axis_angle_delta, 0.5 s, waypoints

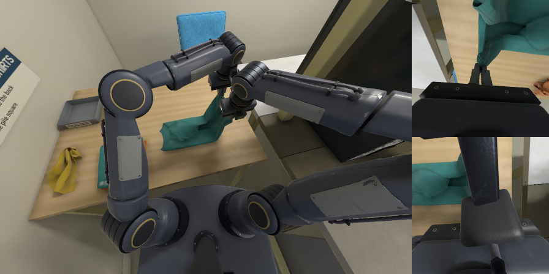R 391 -137 166, 33 0 -94, 17 -98 6, 4. L 523 -116 164, 26 0 -96, -17 98 -5, 4. Base. Head -5 58. Camera 41 -7 586, 53 -4 -85, -9 -100 0

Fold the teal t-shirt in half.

right position: -1.0 8.0 2.6; rotation: -0.98 -0.18 0.01 5.8; gripper: 0.7
left position: -1.0 8.0 2.7; rotation: -0.99 -0.13 0.00 5.7; gripper: 0.0
base: 0.0 0.0 0.0
